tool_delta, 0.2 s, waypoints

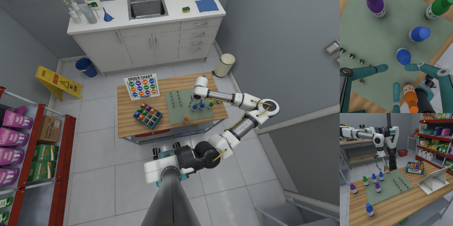R 198 908 444, 0 100 0, 24 0 -97, 42, tips 0 -27 200, 24 14 199, -23 14 199. Base. Camera 1853, 0 93 37, 100 0 0

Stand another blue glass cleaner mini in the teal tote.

R533504506500501500501t500501500i500500500m500500500 B500500500
